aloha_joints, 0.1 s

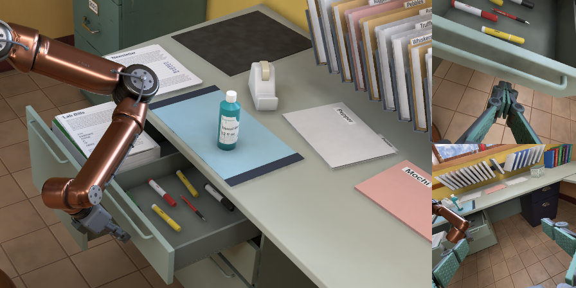R joints 50 53 -17 95 -69 63 -46, 642 -91 1023, 24 90 -35, 97 -26 1, 138. L joints 42 65 -59 114 -141 106 149, 423 418 617, 4 61 -79, 100 1 6, 0. Torso joints 263. Camera 1644 -311 1942, -62 52 -58, 60 80 7
[0.739, 1.131, -1.037, 1.994, -2.454, 1.858, 2.608, 0.00, 0.864, 0.917, -0.301, 1.650, -1.204, 1.092, -0.796, 1.00, 0.263]

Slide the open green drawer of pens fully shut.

[0.737, 1.136, -1.035, 1.996, -2.452, 1.854, 2.606, 0.00, 0.864, 0.916, -0.301, 1.650, -1.204, 1.092, -0.796, 1.00, 0.263]
